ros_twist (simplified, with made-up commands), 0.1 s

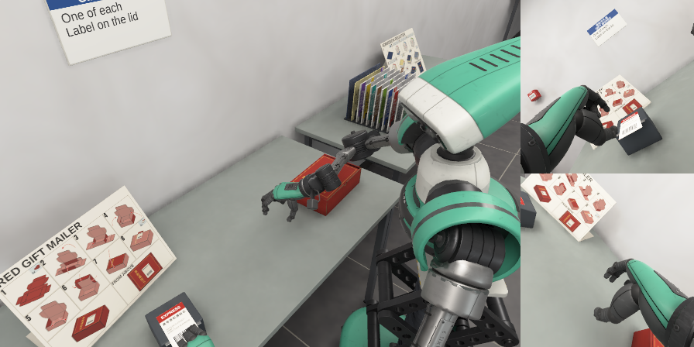R 475 -66 150, 25 -3 -97, 96 -8 25, 62, tips 15 8 124, 24 85 125, 6 85 126, -10 40 66, -21 39 60. L 580 386 154, 58 -50 -64, -48 42 -77, 20, tips 15 -22 124, 15 -71 125, 6 -43 75, -10 -40 66, -22 -39 60. Base. Camera 294 763 930, 22 -78 -59, -97 -23 -6

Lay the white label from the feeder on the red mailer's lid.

right_twist: {linear: {x: 0.000, y: 0.000, z: 0.000}, angular: {x: 0.00, y: 0.00, z: 0.00}}
right_gripper: {position: 0.062}
right_thumb: {thumb_x: 0.000, thumb_y: 0.000, thumb_z: 0.000}
right_index: {index_x: 0.000, index_y: 0.000, index_z: 0.000}
right_middle: {middle_x: 0.000, middle_y: 0.000, middle_z: 0.000}
right_ring: {ring_x: 0.000, ring_y: 0.000, ring_z: 0.000}
right_little: {little_x: 0.000, little_y: 0.000, little_z: 0.000}
left_twist: {linear: {x: 0.024, y: -0.015, z: -0.075}, angular: {x: -0.14, y: -0.14, z: -0.05}}
left_gripper: {position: 0.020}
left_thumb: {thumb_x: 0.000, thumb_y: 0.000, thumb_z: 0.000}
left_index: {index_x: 0.000, index_y: 0.000, index_z: 0.000}
left_middle: {middle_x: 0.000, middle_y: 0.000, middle_z: 0.000}
left_ring: {ring_x: 0.000, ring_y: 0.000, ring_z: 0.000}
left_little: {little_x: 0.000, little_y: 0.000, little_z: 0.000}
cmd_vel: {linear: {x: 0.000, y: 0.000}, angular: {z: 0.00}}
